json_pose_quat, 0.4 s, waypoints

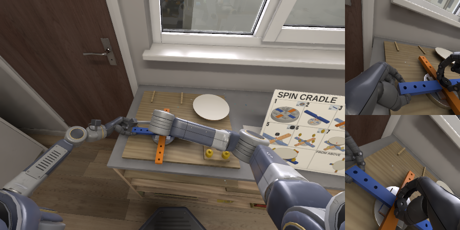R 472 49 68, 0 0 -100, 100 -1 0, 24, tips 16 27 124, 24 65 125, 6 67 126, -10 43 56, -22 41 51. L 484 187 49, -2 -80 -60, -100 3 0, 13, tips 16 -27 124, 16 -66 125, 6 -45 63, -10 -43 56, -22 -42 51. Base. Head 0 50. Camera 111 2 604, 65 0 -76, 0 -100 0
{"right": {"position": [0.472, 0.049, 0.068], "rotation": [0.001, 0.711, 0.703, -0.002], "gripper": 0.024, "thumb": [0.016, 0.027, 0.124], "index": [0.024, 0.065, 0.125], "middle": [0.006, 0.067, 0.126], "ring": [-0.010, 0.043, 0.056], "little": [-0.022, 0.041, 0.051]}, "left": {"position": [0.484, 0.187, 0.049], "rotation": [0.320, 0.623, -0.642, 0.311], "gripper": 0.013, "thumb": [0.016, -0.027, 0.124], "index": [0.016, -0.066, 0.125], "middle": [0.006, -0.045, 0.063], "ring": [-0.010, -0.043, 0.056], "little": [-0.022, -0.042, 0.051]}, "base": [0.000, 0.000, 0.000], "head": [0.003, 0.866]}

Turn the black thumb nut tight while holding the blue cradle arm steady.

{"right": {"position": [0.473, 0.049, 0.068], "rotation": [0.000, 0.568, 0.823, 0.000], "gripper": 0.034, "thumb": [0.016, 0.022, 0.125], "index": [0.024, 0.071, 0.125], "middle": [0.006, 0.073, 0.126], "ring": [-0.010, 0.043, 0.057], "little": [-0.021, 0.041, 0.051]}, "left": {"position": [0.484, 0.187, 0.048], "rotation": [0.320, 0.624, -0.641, 0.311], "gripper": 0.000, "thumb": [0.020, -0.047, 0.118], "index": [0.019, -0.047, 0.119], "ring": [-0.010, -0.044, 0.055], "little": [-0.021, -0.040, 0.052]}, "base": [0.000, -0.001, 0.000], "head": [0.007, 0.865]}
